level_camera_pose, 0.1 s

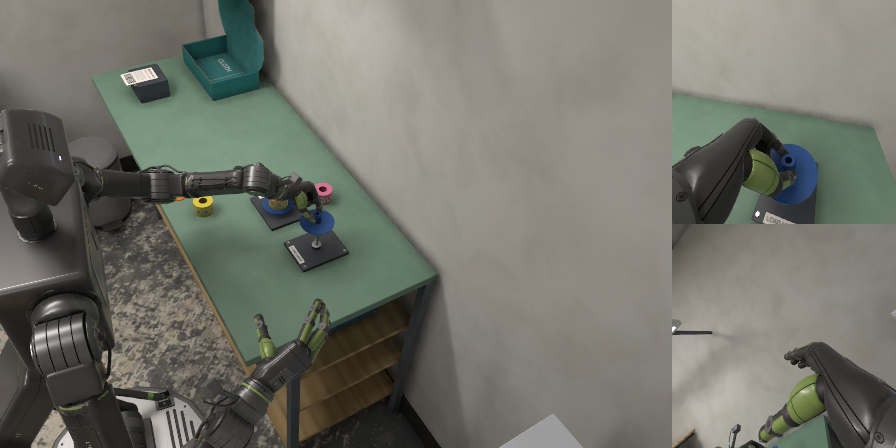R -33 893 632, -2 -3 100, 92 -40 0, 96, tips 15 -12 123, 21 106 124, 4 106 125, -13 107 122, -28 104 102. L 15 1163 1150, 50 83 -24, -43 0 -90, 8, tips 15 -29 124, 16 -60 126, 7 -45 62, -11 -43 56, -22 -42 51. Base. Camera 1301, 4 72 69, 100 -6 0
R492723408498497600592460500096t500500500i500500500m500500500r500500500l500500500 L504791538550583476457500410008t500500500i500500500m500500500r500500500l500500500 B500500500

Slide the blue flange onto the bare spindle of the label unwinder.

R492723408498496600592460500096 L504792538550583476457500410000t502482494i503518493
